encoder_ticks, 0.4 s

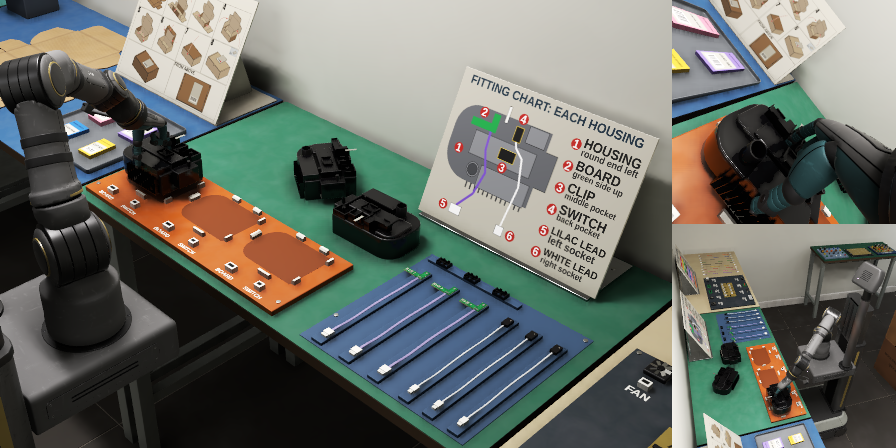R joints -81 22 -39 107 -20 28 56, 425 312 85, 0 -1 -100, 99 13 0, 50, tips 13 -4 104, 13 80 105, 5 38 53. Torso joints 461. Base. Camera -543 -1246 1079, 58 61 -55, 72 -69 -1
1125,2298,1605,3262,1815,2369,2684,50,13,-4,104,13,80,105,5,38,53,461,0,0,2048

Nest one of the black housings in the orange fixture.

1110,2323,1595,3261,1806,2364,2719,35,15,17,106,14,56,105,5,38,53,461,0,0,2048
